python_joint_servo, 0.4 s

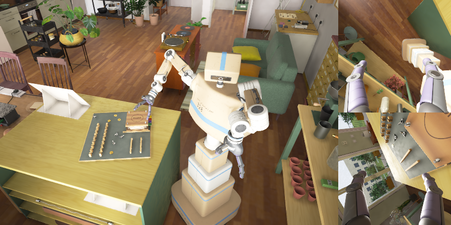R joints 49 106 -84 135 2 -9 -85, 372 -378 189, 78 36 -52, -57 6 -82, 126, tips 0 -75 146, 0 74 147. L joints 157 1 126 77 84 72 -58, 338 424 443, 0 0 -100, 0 -100 0, 126, tips 0 75 146, 0 -74 147. Torso joints 575. Base. Camera 887 828 1241, -41 -66 -63, -84 54 -1
right.servo_j([0.863, 1.845, -1.465, 2.357, 0.039, -0.150, -1.492])
right.gripper.move(0.126)
right.move_thumb(0.000, -0.075, 0.146)
right.move_index(0.000, 0.074, 0.147)
left.servo_j([2.748, 0.019, 2.199, 1.345, 1.472, 1.257, -1.010])
left.gripper.move(0.126)
left.move_thumb(0.000, 0.075, 0.146)
left.move_index(0.000, -0.074, 0.147)
torso.move(0.575)
base.move(0.000, 0.000, 0.000)

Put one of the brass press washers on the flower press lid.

right.servo_j([0.863, 1.844, -1.464, 2.356, 0.038, -0.151, -1.491])
right.move_thumb(0.000, -0.074, 0.146)
right.move_index(0.000, 0.074, 0.146)
left.servo_j([2.747, 0.020, 2.201, 1.343, 1.471, 1.258, -1.008])
base.move(-0.025, -0.026, 0.232)
